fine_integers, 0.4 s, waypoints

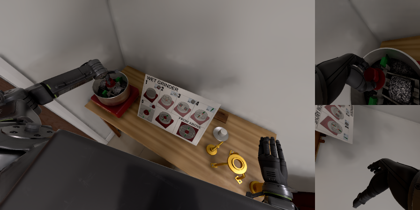R 328 -328 304, 79 -46 -40, 61 61 51, 81, tips 13 -10 103, 18 89 104, 3 90 105, -11 90 102, -24 88 86. L 514 466 205, 0 0 -100, -77 -64 0, 32, tips 13 -16 104, 20 -61 105, 5 -60 105, -8 -35 47, -18 -35 43. Base. Head 19 59. Camera 116 23 781, 49 16 -86, 32 -95 0
32819,-32832,30444,10520,16836,452,8060,1255,-1040,10328,1775,8903,10426,331,8965,10527,-1055,8995,10216,-2365,8788,8574,51377,46558,20538,28479,-13260,-8,3190,1267,-1595,10434,1962,-6117,10540,488,-5972,10494,-821,-3527,4729,-1821,-3465,4289,0,0,0,3235,10285

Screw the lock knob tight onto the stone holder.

32810,-32822,30449,10518,16832,454,8060,1252,-1034,10329,1776,8898,10428,330,8961,10528,-1056,8989,10218,-2364,8784,8576,51268,46428,20545,28448,-13249,134,1709,1500,-4053,9752,1813,-4760,10228,475,-4825,10112,-829,-3540,4720,-1791,-3469,4277,2,-8,6,3245,10263
